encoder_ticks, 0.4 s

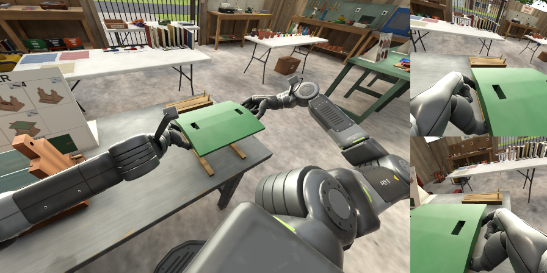R joints 120 125 -100 102 123 -67 6, 290 -523 129, 21 71 -67, 96 -29 -1, 48, tips 13 4 123, 14 90 124, 6 44 75, -10 40 66, -21 39 60. L joints 84 -1 -83 107 36 -64 119, 358 -270 129, -18 -72 -67, -98 22 2, 47, tips 13 -5 123, 15 -90 124, 7 -43 74, -10 -40 66, -21 -39 60. Torso joints 231. Base. Head -46 42. Camera 98 -64 479, 45 -53 -72, -71 -70 7
3415,3474,907,3210,3451,1290,2117,48,13,4,123,14,90,124,6,44,75,-10,40,66,-21,39,60,3000,2037,1104,3270,2454,1323,3397,47,13,-5,123,15,-90,124,7,-43,74,-10,-40,66,-21,-39,60,231,0,0,2048,1527,2527

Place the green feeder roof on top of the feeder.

3390,3413,1075,3218,3460,1200,2249,46,12,4,123,19,87,125,6,44,74,-9,40,66,-21,39,60,3144,2045,1169,3265,2612,1311,3385,45,12,-5,123,19,-86,124,7,-43,75,-10,-40,66,-21,-38,60,232,0,0,2048,1528,2526
